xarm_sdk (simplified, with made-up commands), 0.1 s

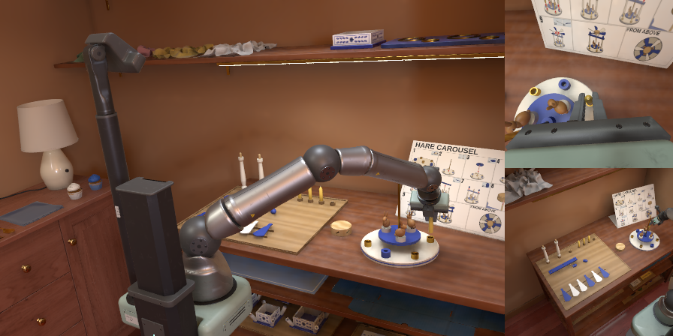R 638 -473 889, 57 6 -82, 10 -99 0, 13. Camera -850 -786 1594, 79 53 -32, 52 -85 -10
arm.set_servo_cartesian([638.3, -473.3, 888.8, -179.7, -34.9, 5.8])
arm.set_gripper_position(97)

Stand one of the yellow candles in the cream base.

arm.set_servo_cartesian([638.4, -472.8, 886.4, -179.7, -35.0, 5.8])
arm.set_gripper_position(0)
